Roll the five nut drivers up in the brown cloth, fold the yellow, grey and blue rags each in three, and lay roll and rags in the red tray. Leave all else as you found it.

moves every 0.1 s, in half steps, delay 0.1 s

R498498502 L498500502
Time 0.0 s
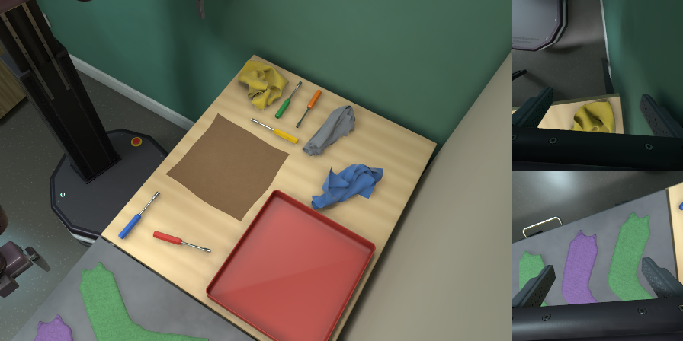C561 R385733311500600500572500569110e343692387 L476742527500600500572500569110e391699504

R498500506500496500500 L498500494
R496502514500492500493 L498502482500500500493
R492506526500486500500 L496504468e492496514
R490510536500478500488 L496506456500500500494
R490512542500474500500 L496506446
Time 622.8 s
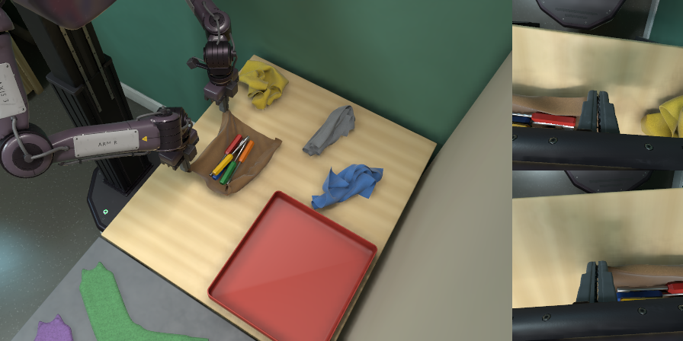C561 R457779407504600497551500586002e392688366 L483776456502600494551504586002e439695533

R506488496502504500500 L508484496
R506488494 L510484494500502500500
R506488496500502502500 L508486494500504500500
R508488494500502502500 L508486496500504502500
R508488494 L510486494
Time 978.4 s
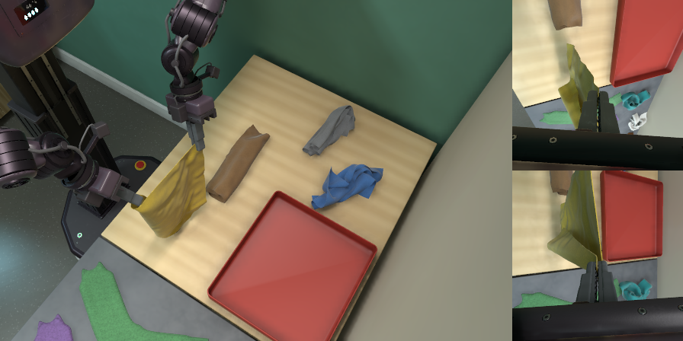C561 R444713350553585500576453456002e341647315 L472724389514587454574459446002e496641487

R496518486492514500500 L490488496506486486500
R496518488492512500500 L492488496506488488500
R498514492494510502500 L494492498506490490500
R498510494496506502500 L496494500504494492500
R500504498496504500500 L498496502
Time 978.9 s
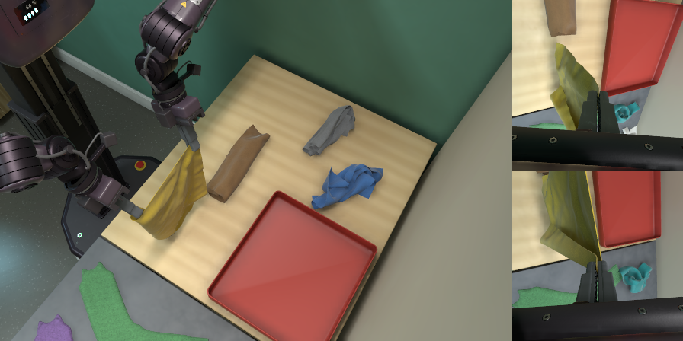C561 R444719346552585488571450451002e342650316 L470721388530587462574454452002e496642471

L500498504500498498500
hold
hold
hold
R498498502
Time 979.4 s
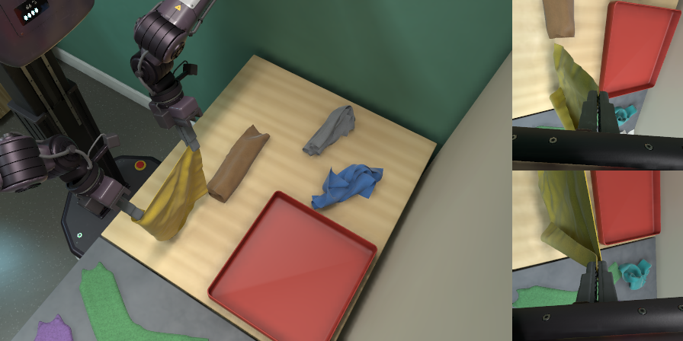C561 R444719345551585486570449450002e342651316 L470721387532587463574452453002e495642469

hold
L498498502
hold
hold
hold
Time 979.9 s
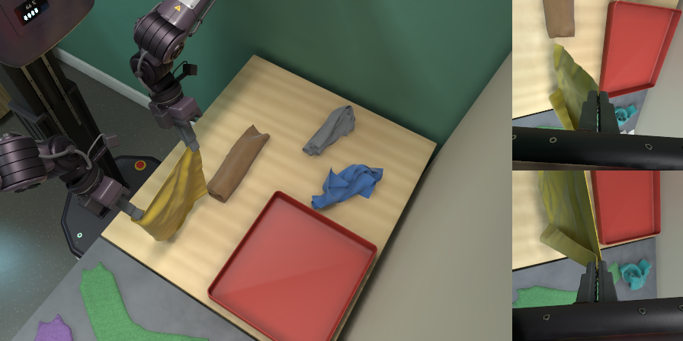C561 R444719345551585486570449450002e342651316 L470721387532587463574452453002e495642468

hold
hold
hold
hold
hold
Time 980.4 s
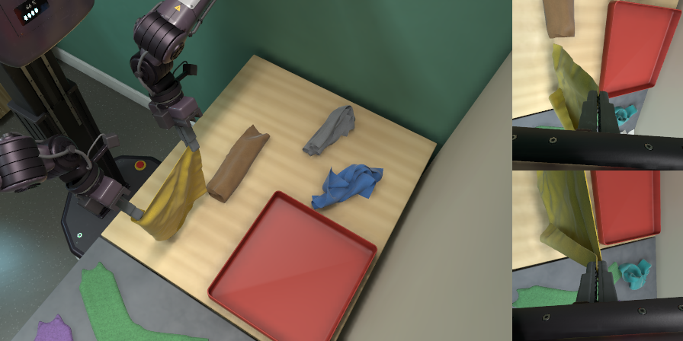C561 R444719345551585486570449450002e342651316 L470721387532587463574452453002e495642468

hold
hold
hold
R492506508502500502500 L492506508500500502500
R484514514504502502500 L484514514502500504500
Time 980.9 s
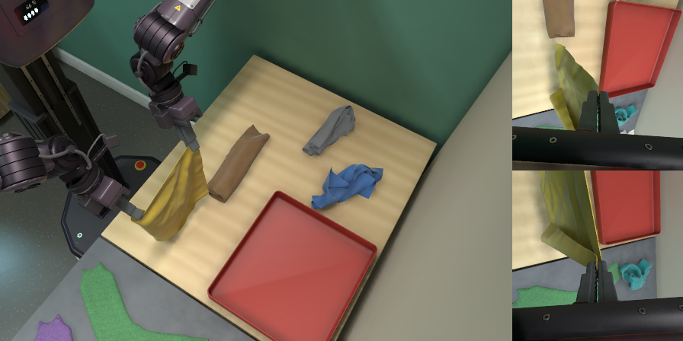C561 R444719345551585486570449450002e342651316 L470721387532587463574452453002e495642468

R476524518506504504500 L478524518504500504500
R472532520506506506500 L472532520504500506500
R472538520508506506500 L472538520504500506500
R476540520510506506500 L478540518504500508500e496514502
R484542516510508508500 L484542514504500508500
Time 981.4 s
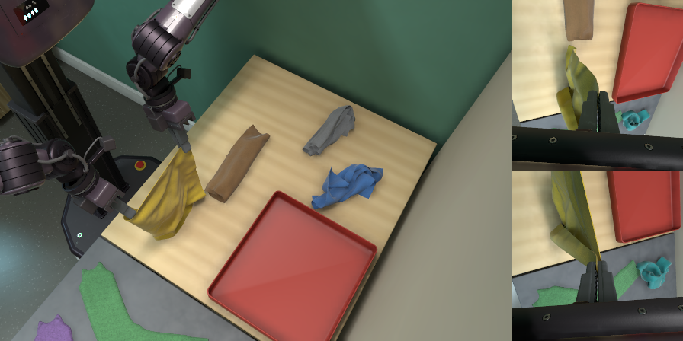C561 R437728350547588490570456444002e340652317 L463729392527590466576458451002e494647469

R490544510508508508500 L492540510504500508500
R500542502506506508500 L500542504504500508500
R508540498506506508500 L506542498504500506500
R514542494506506508500 L514540494504500506500
R520542488506506506500 L520540490504500506500
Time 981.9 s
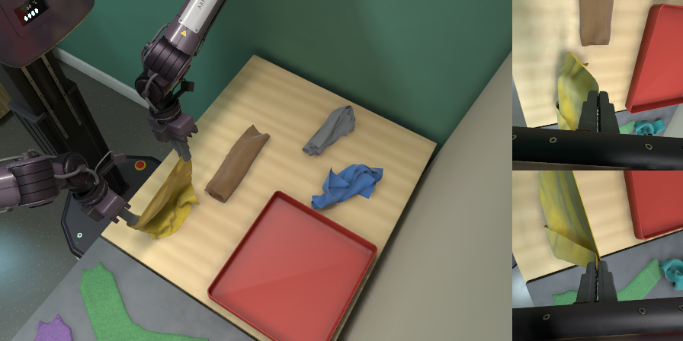C561 R437740350539592493570466437002e343658318 L463741392521593470579466449002e493651469

R524540486506506506500 L524542486504500506500
R528540484506506508500 L528542484504500508500e494506486
R530540482506506508500 L530540482504500508500
R530540482506504508500 L530540482502500506500
R528540484506504506500 L528540484502500506500
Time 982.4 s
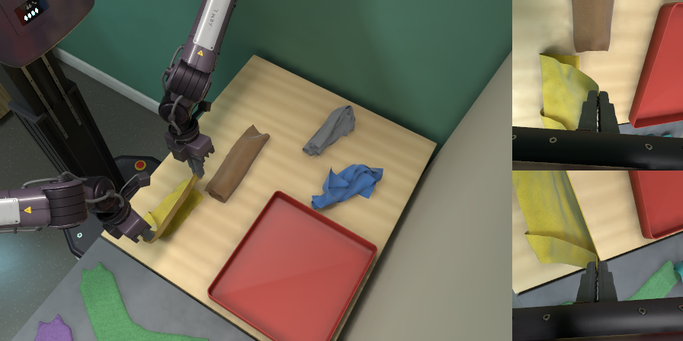C561 R445752346532595497568475431002e352666321 L471753387515595474581473448002e492654467

R526538486504506506500 L526538486504500506500
R526538486504504506500 L524538486
R526538486504504504500 L524538486502500504500
R524538486502504504500 L526536486502500504500
R526536486502504504500 L526536484502500504500
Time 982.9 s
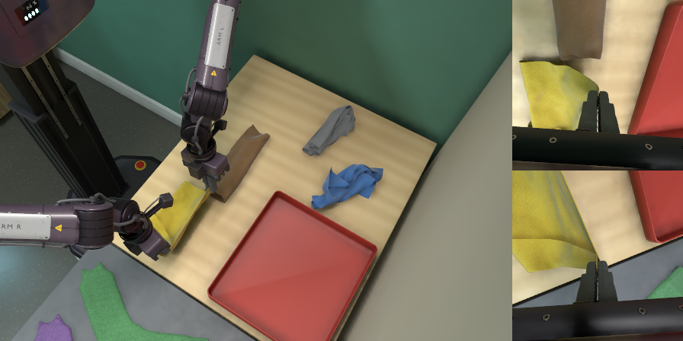C561 R452763341527596500566482428002e362672324 L478764382510597477582479447002e489658462

R526536484504502504500 L526536486502500504500
R526538484504502504500 L526536484502500504500
R526536484504504504500 L526536484502500504500
R526536486504504506500 L526534486502500504500
R526534486 L526532486502498504500
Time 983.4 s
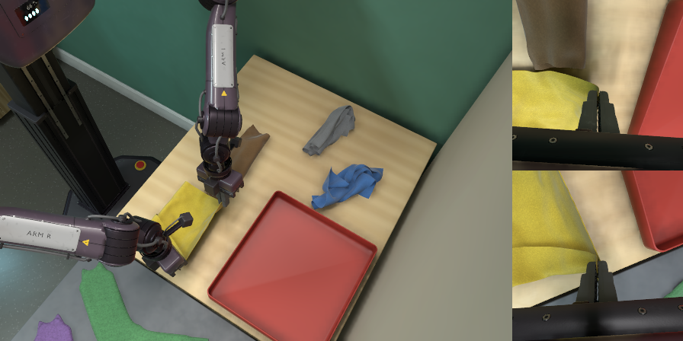C561 R460774336522597503565488425002e373676328 L486775377506598479583483447002e484663454

R522530488502502504500 L522530488502498502500
R516522490502504504500 L518522490502500502500
R510514494 L510514494
R504506498 L504504498
hold
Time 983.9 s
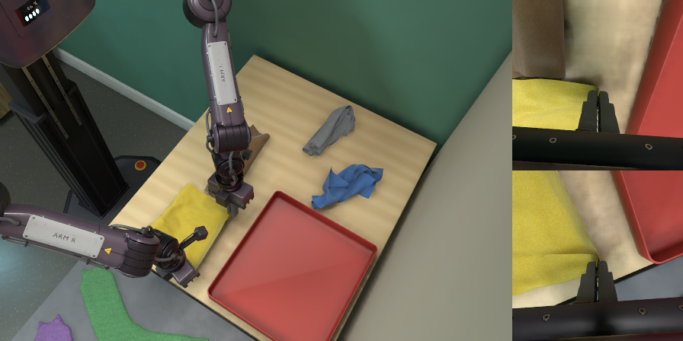C561 R465781333519598505564491424002e384678333 L491782374504598481583486447002e477667446

R498496502500500500500
L500498504
R500498502
hold
hold
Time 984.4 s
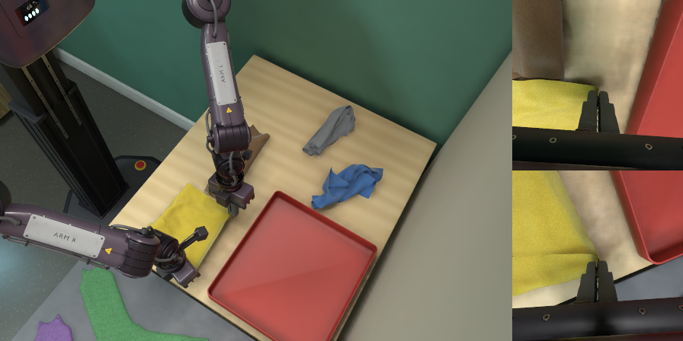C561 R465781333519598505564491424002e384678333 L491782374504598481584486447002e477667446

hold
R498498502500496500500
R498498502498494500500
R498496500498490500500e514490496
R498496500498486500500
R500496500496486500500
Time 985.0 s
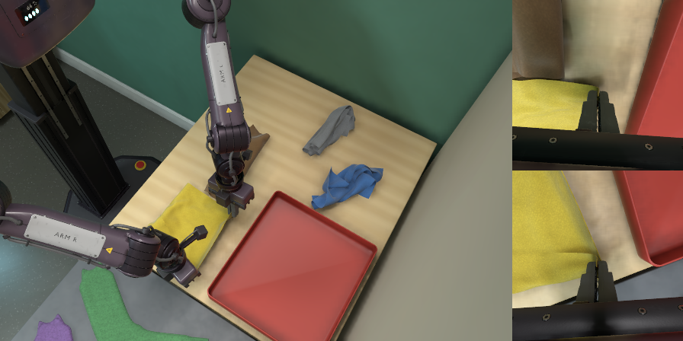C561 R465781333519598505567491427002e385677332 L491782374504598481584486447002e477667446

R498498502496486500500e516488496
R498498502498488500500
R498496500498492500500
Re512494498
hold
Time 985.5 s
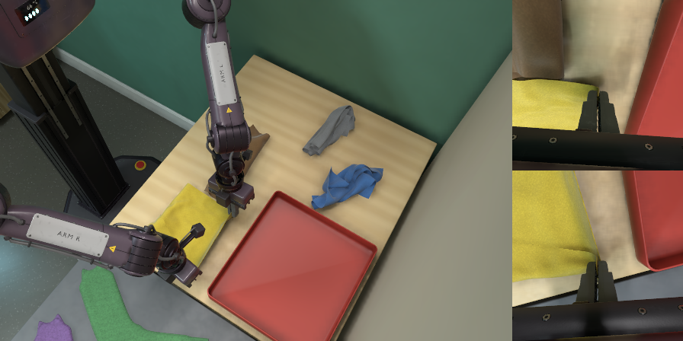C561 R465781332519598505575489435002e386674331 L491782374504598481584486447002e477667446

hold
hold
hold
R498498504500500500510
R498498504500500498509
Re508494500
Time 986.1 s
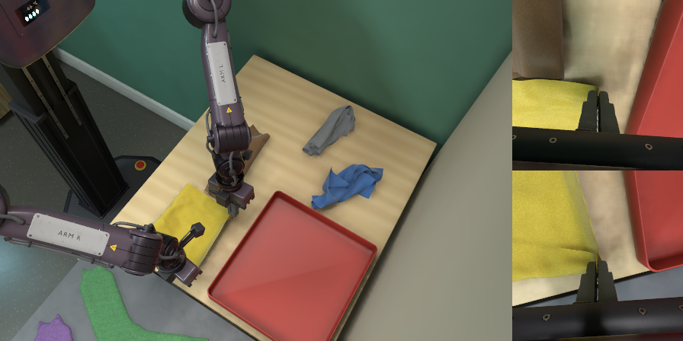C561 R465781332519598505576489435002e387674330 L491782374504598481584486447002e477667446

R496498504500500500514
hold
hold
hold
hold
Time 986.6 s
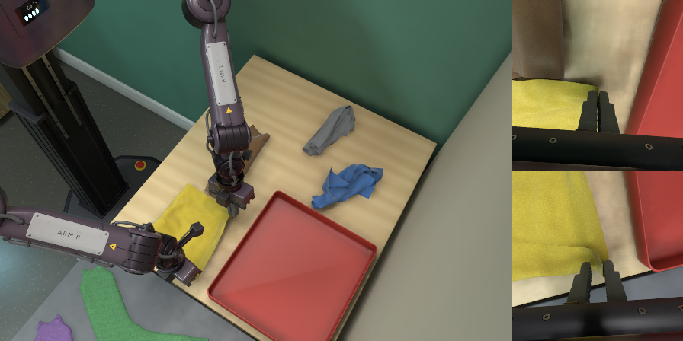C561 R465781333519598505575488435016e387673330 L491782374504598481584486447002e477667446

hold
R498498502
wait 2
R498494502
R498488502498498500500
R498482500
R496478500
R496472498
R496472498
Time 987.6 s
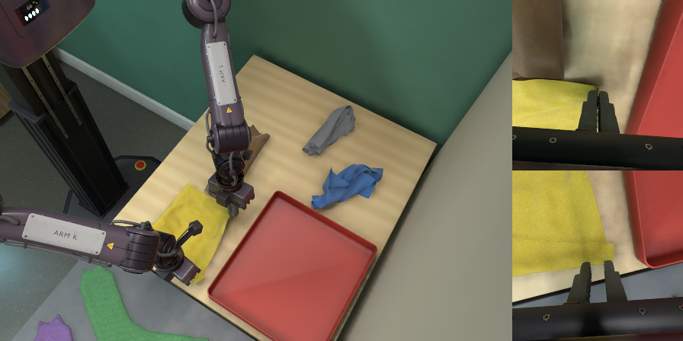C561 R464778332519598504576488436016e385672328 L491782374504598481584486447002e477667446

R496474500
R496476500
R498480498
R498486502
R498492502
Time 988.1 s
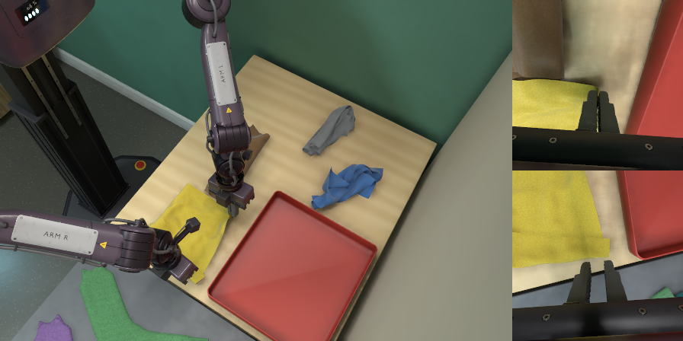C561 R464772331519598504576488436016e383669325 L491782374504598481584486447002e477667446

hold
hold
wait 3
R500496504
hold
R500498504
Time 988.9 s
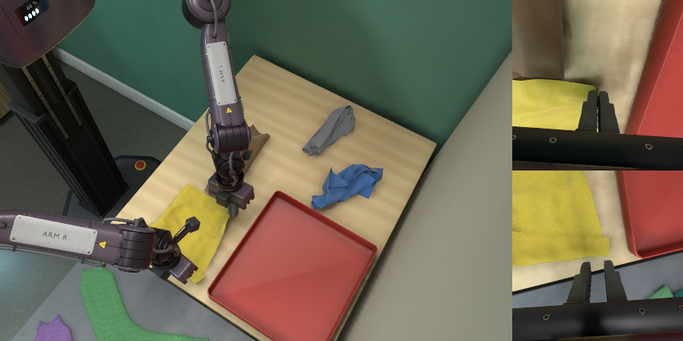C561 R464771331519598504576488436016e383669325 L491782374504598481584486447002e477667446

hold
hold
hold
R498496502500506500500
R498494502500514500500
R498494504502522502500
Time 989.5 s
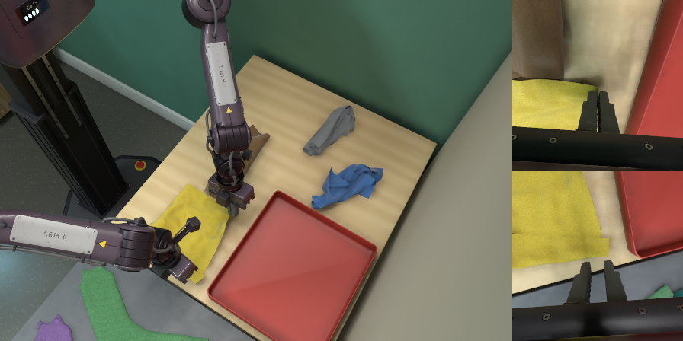C561 R464770331519598504574488434016e383669325 L491782374504598481584486447002e477667446

R498494504504528502500
R500494504506534502500
R500494504506536502497
R502494504506538502500
R500494504504538504500
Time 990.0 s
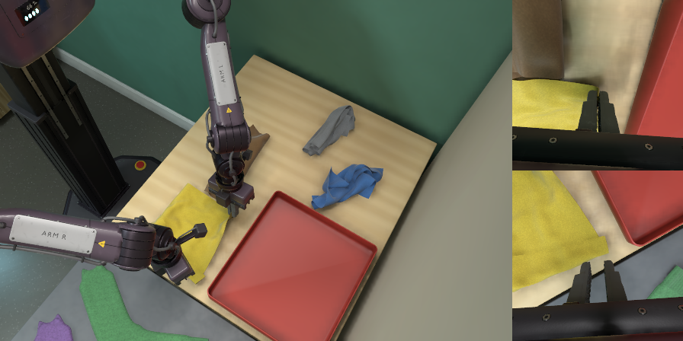C561 R464769332518598503551493414016e382670326 L491782374504598481584486447002e477667446

R500494506504536504500
R502494506506536502500
R500496504506538502500
R500496504504538502500
R500498506504536502500
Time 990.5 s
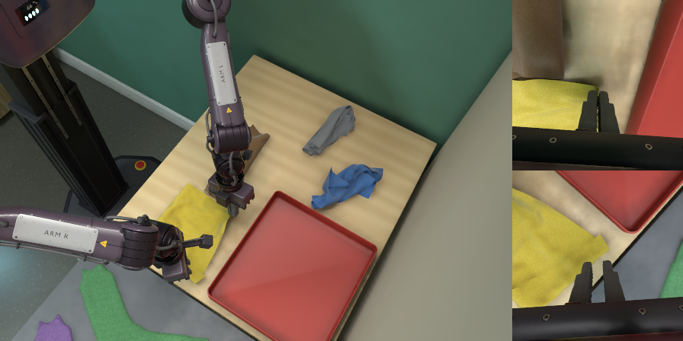C561 R464768332517599502521498402013e382673328 L491782374504598481584486447002e477667446

R502496506506536502497
R502496506506536504500
R502498506506536504500
R500498506506538502500
R500498506504538502500
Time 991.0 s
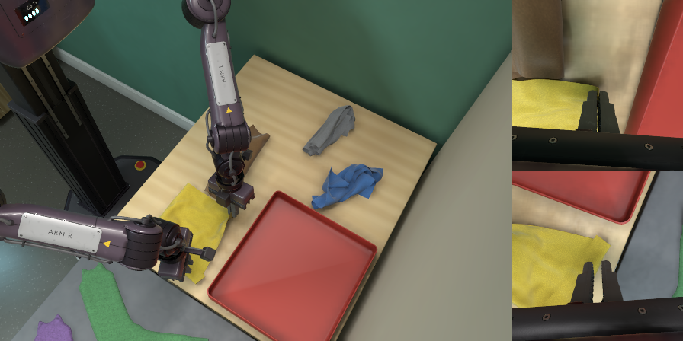C561 R465768333514599502483504402010e383675330 L491782374504598481584486447002e477667446

R502496506504536502500
R502498506506536502503e510514516
R502498506506538502503
R500498506504538504503
R502498506504536502503
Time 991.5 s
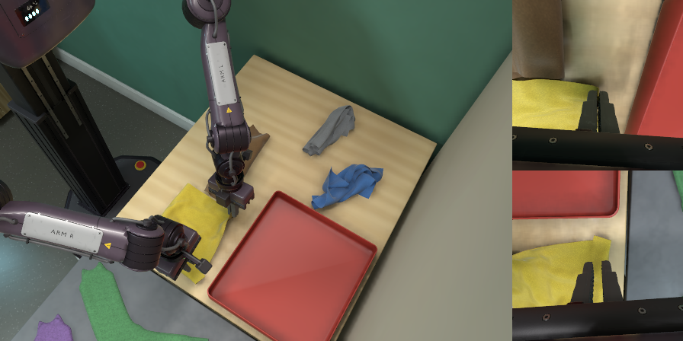C561 R466768334513599502449508414010e384678333 L491782374504598481584486447002e477667446

R504500508504536502496
R504502508502538502500
R504502508502538502500
R504504508502538500500
R506504510502536500500
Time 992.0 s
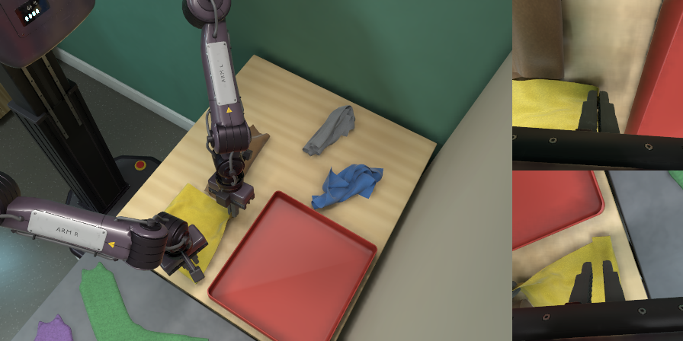C561 R467769335511599501422510438010e385681336 L491782374504598481584486447002e477667446

R506506510502536502500
R508506510502538502500
R508508510502538502500
R506508510502536500500
R506508510502536500504
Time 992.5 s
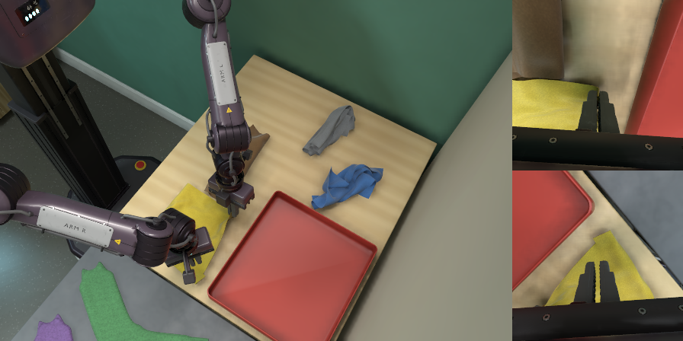C561 R469771337510600500405509470005e387683341 L491782374504598481584486447002e477667446

R506510510504538502504
R506510510504538502504
R506510510502538502495
R506510508502536500500
R504512508502536500500
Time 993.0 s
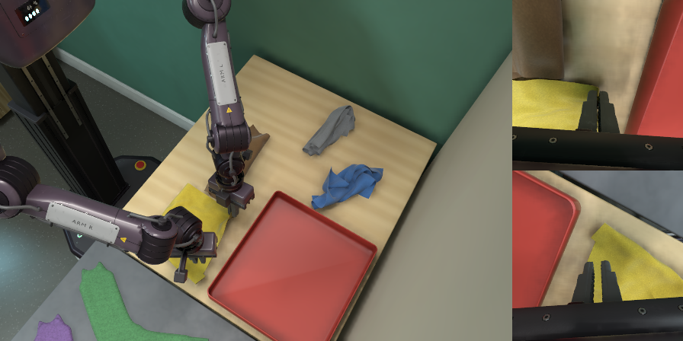C561 R471775340508600500400508506009e390686346 L491782374504598481584486447002e477667446

R502512506502538502500
R502512506502538502500
R502512504502538500500
R500512504502534500500
R498514504502524502500
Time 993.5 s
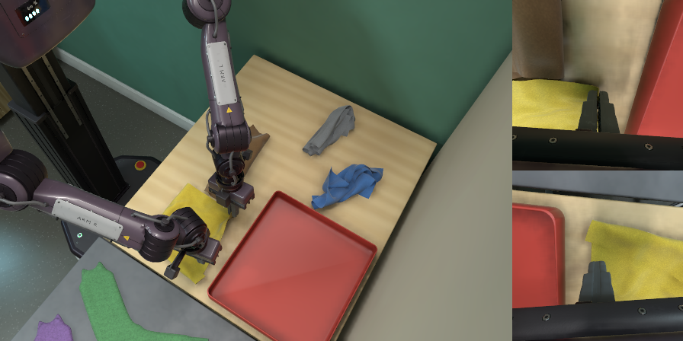C561 R472779341507600499409507540000e391687350 L491782374504598481584486447002e477667446

R498516502500514502500
R500518502498508500500
R500520502496506500500
R498520502496506502500
R498518502498506502500
